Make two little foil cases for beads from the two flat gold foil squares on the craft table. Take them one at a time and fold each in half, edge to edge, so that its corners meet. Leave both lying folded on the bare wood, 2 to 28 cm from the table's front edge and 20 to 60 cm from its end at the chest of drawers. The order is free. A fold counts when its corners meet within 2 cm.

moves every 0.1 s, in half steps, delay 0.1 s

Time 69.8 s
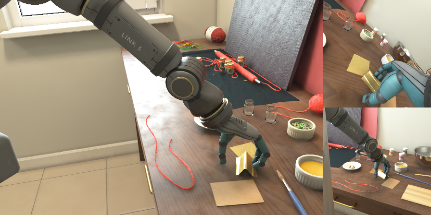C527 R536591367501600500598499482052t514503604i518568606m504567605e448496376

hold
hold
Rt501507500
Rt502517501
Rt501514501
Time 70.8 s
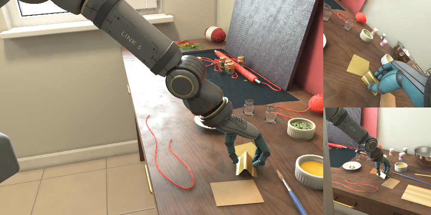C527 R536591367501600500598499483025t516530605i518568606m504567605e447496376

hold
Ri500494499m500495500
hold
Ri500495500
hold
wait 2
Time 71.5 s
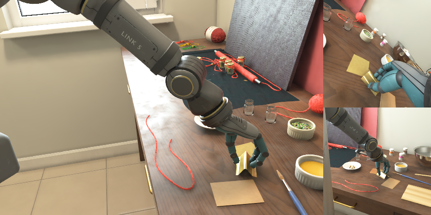C527 R536591367501600500598499483019t516531605i518562605m504562605e447496376

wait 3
R506502499500508500500
R510504500500512498500
R510506500500512498500
R506506501
R504510499
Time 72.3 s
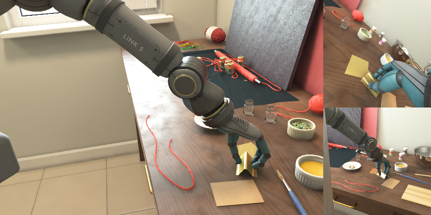C527 R537592367501600500597499477019t516531605i518562605m504562605e447500379

R502512500
R500510500
Rt499501499
Rt498502498
Rt497500499
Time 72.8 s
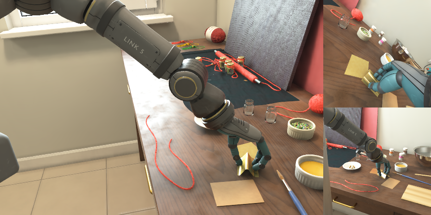C527 R537593367502600500597498477018t516531605i518562605m504562605e447501379

Rt497502498
Rt497504498
Rt500487500i500501500
Rt502483501i500502500
Rt502483501i500503500
Rt501482500i500503500
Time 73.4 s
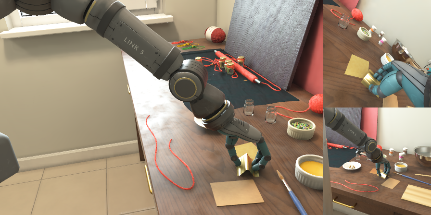C527 R537593367502600500597498476027t515523603i518562605m504562605e447501379

Rt500483499i500501500
Ri500499500
Rt499489499
Rt500500501i500497500
Rt500507501i500496500
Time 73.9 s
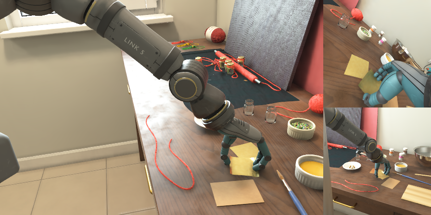C527 R537593367502600500597498476046t515504603i518563605m504562605e447501379

Rt501510501
Rt501514500i500496500
Rt502519500i500499501
Rt502519499i500501501
Rt502516498i500504500
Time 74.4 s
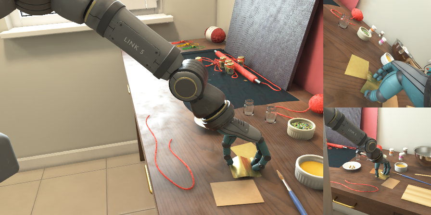C527 R537593367502600500597498477030t516518604i518559606m504562605e447501379

Rt501504500i500507500
Rt499491501i500508499
Rt498487501i501509499
Rt498484500
Rt498480499i500498500
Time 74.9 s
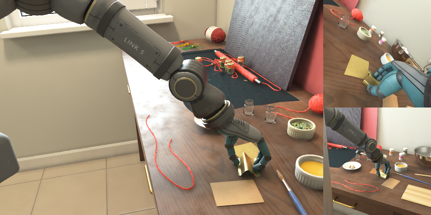C527 R537593367502600500597498476031t516521604i518567605m504562605e447501379

Ri499508500m500511500
Ri499508501m500512501
Rt497492500m500512501
R500504500t497496500i500504500m500514500
Rt498498501m499515500
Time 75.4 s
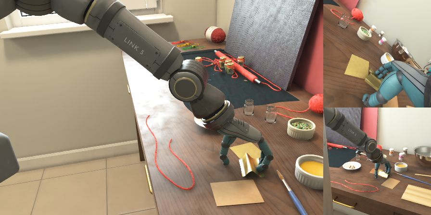C527 R537593367502600500597498476059t514502603i517576605m504572605e447501379

Rm499515499
Rm500504500
Rm500495500
Rm500492501
hold
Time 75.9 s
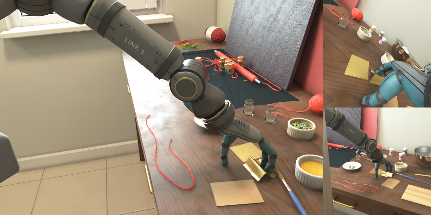C527 R537593367501600500597499476065t513502604i517577605m503582605e447501379

hold
R498498500m501495500e495502507
R498492500m501494500
R498486500m501496500
R500480500m500501500
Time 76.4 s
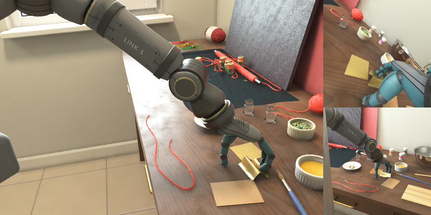C527 R537592367502600500597498477062t512501604i517577605m504575605e446501380

hold
hold
hold
hold
R503500495500486500500t500505500i500496500m500497500
R509500492500474502500t500511500i500491500m500491500
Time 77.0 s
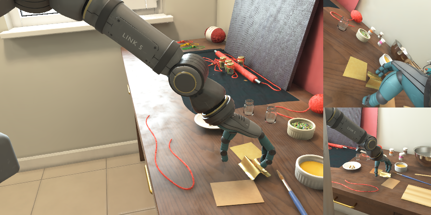C527 R537590367501600500597499477063t512501604i517577605m504577605e446500379

R512498488500464502500t500514500i500487500m500488500
R514496488500460500500t500513500i500487500m500488500
R514494490500458500500t500511500i500488500m500488500
R514492490500458500500t500501500i500499500m500499500
R514492490500458500500t501510498i500494499m500497499
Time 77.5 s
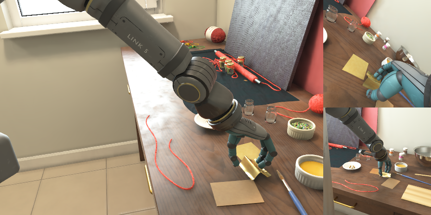C527 R539590365500600500600500502029t512518604i517560605m504560605e453493361

R514494490500460500500t500501500i500497500m500496500
R511500492500470500500t500502501
R507506495t500503500i500497500m500499500
R502510498t501516496i500490497m500496498
R500512500t500501500i500499500m500499500
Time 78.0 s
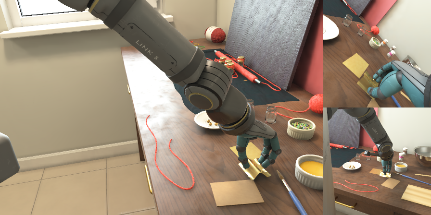C527 R542590363500600500597500523021t513523604i517556605m504557605e457493351

R500512500t500496501i500503501
R500510502
hold
R500504500
hold
